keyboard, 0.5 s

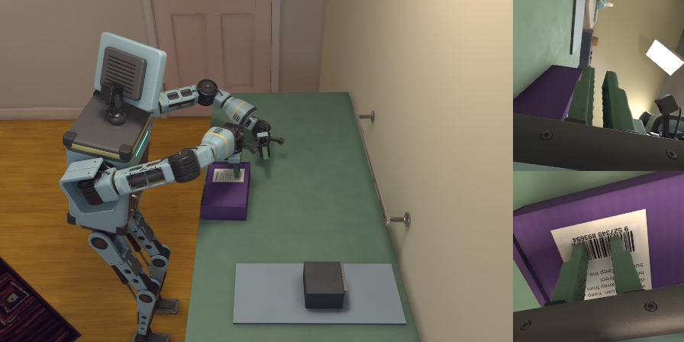R -93 1344 1613, 5 100 0, -5 0 -100, 24. L 31 1316 1663, 10 5 -99, -8 -99 -6, 10. Base. Camera 1435, -1 64 77, 100 1 0

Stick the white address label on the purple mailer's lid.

R> a14 r46 s14 z20 L> d1 r16 w16 z36
